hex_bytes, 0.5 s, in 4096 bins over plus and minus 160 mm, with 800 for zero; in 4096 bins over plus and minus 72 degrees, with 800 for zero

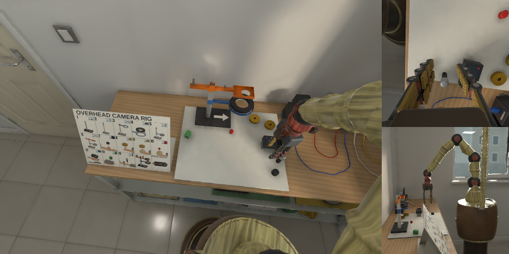R 355 744 335, -1 100 1, -10 -1 99, 48. Camera 1730, 0 86 51, 100 0 0

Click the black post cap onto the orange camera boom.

621530B7F8018077B4A3A
